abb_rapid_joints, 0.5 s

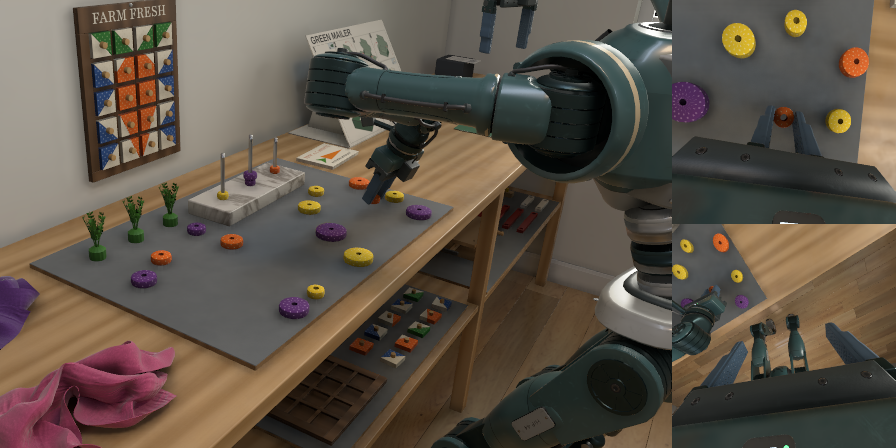R joints 129 36 -100 102 -57 97 -114, 396 -130 1143, 0 0 -100, 0 -100 0, 110. L joints 89 30 -109 109 -123 74 97, 482 104 851, 42 6 -90, 15 -99 0, 26. Torso joints 367. Base. Camera -383 1031 1366, 66 -63 -42, -67 -74 6
T_ROB_R: MoveAbsJ [128.7,35.6,-99.6,101.7,-56.7,96.9,-114.4], vmax, fine, tool0;
T_ROB_R: g_MoveTo 110.0;
T_ROB_L: MoveAbsJ [89.5,30.2,-108.8,109.4,-123.3,73.5,96.9], vmax, fine, tool0;
T_ROB_L: g_MoveTo 26.4;
Set_torso [366.6];
Set_base [0.0,0.0,0.0];

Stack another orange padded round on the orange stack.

T_ROB_L: MoveAbsJ [94.7,29.3,-104.7,88.1,-110.1,69.1,73.7], vmax, fine, tool0;
T_ROB_L: g_MoveTo 0.0;
Set_base [-0.1,-0.1,0.0];
